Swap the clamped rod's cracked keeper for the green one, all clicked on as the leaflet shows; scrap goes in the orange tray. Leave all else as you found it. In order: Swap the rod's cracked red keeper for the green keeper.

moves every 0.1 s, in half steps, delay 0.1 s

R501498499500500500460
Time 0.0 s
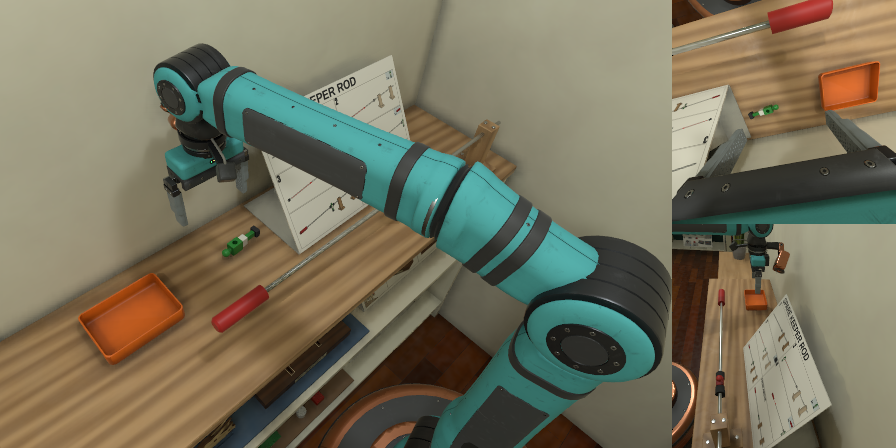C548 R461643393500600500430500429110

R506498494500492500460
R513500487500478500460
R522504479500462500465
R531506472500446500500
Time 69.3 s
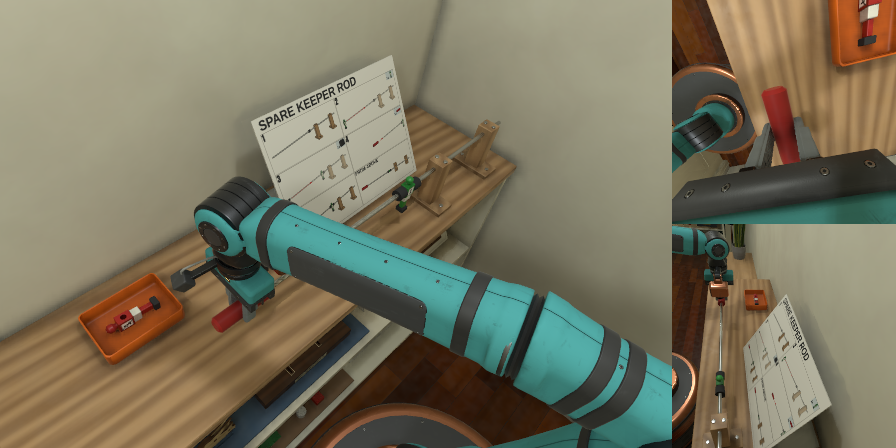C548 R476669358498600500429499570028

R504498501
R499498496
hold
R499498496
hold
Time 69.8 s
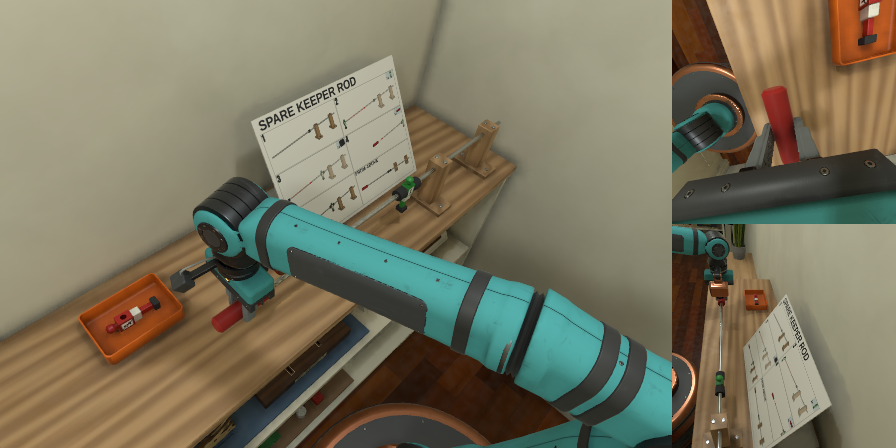C548 R476669358499600500429499570028

hold
R501498499499500499516
hold
R501496499
R503490500501500499512
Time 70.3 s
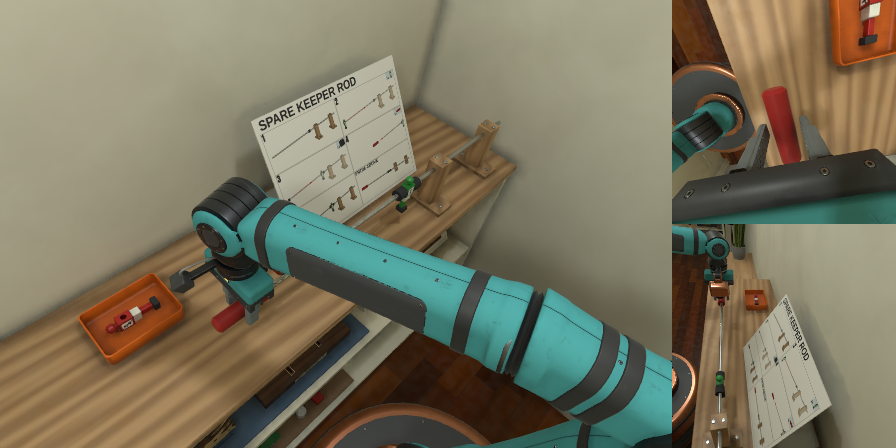C548 R476669358499600500429500570044

R501466499
R501436499
R500402497500500500500
R500382497
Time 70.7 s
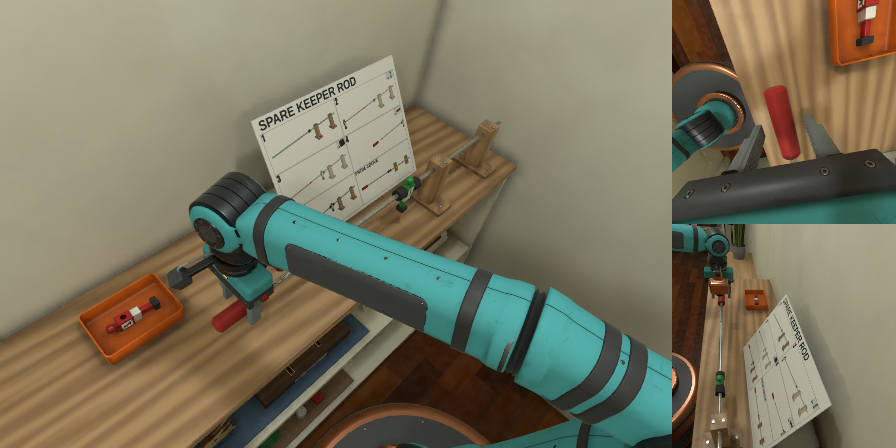C548 R476665357500600501429500570056

R500388497
R500408497
R500442497
hold
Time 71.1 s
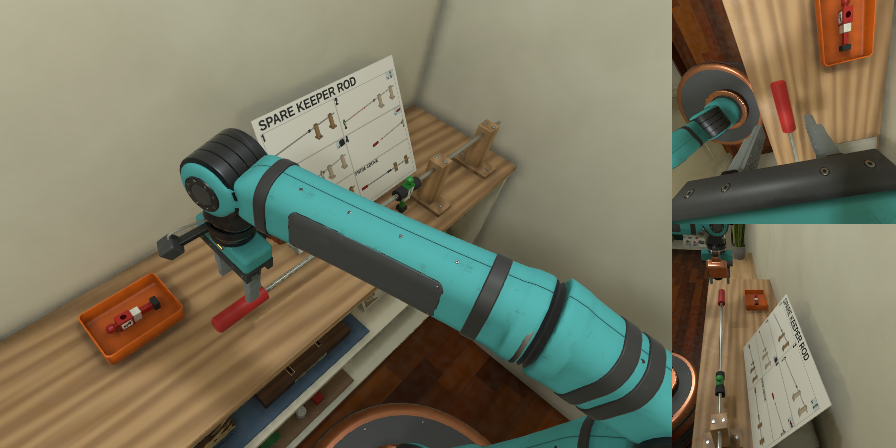C548 R476648357500600500429500570056

hold
hold
hold
hold
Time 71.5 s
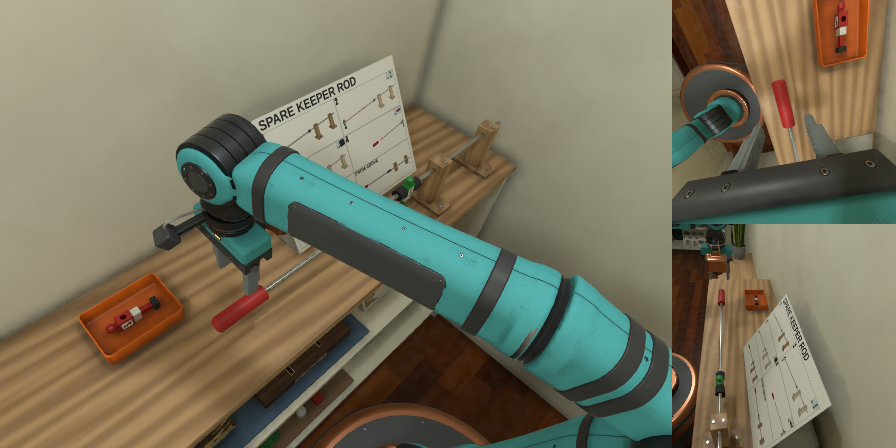C548 R476645357500600500429500570056

hold
hold
hold
hold
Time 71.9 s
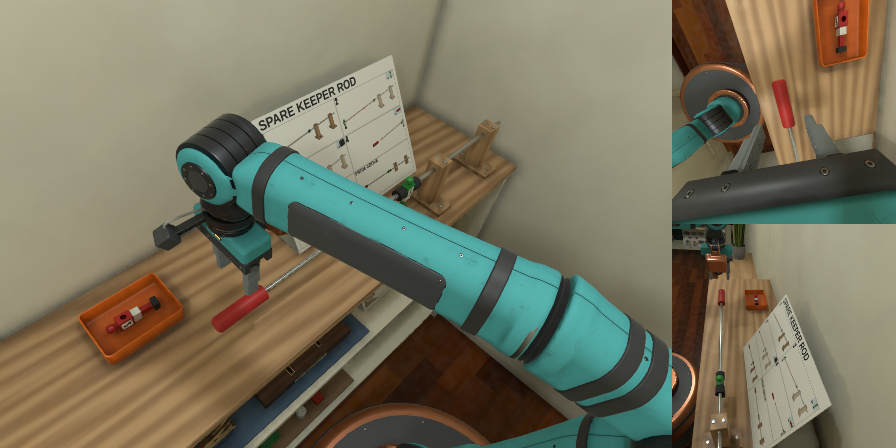C548 R476645357500600500429500570056

hold
hold
hold
hold
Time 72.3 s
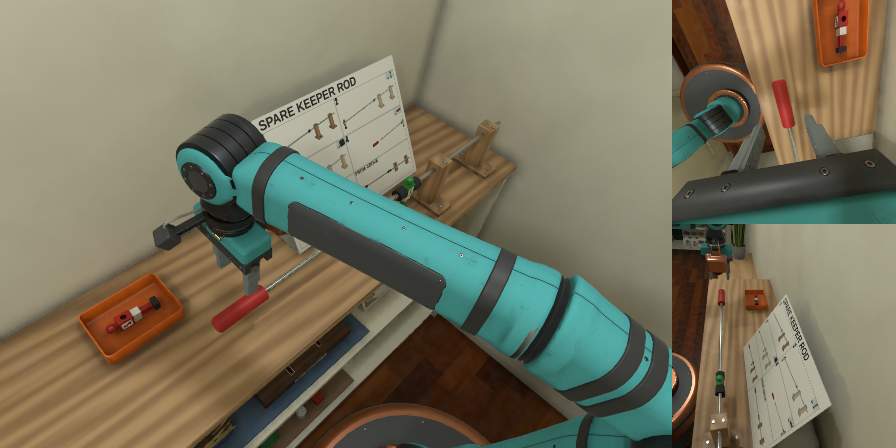C548 R476645357500600500429500570056

done
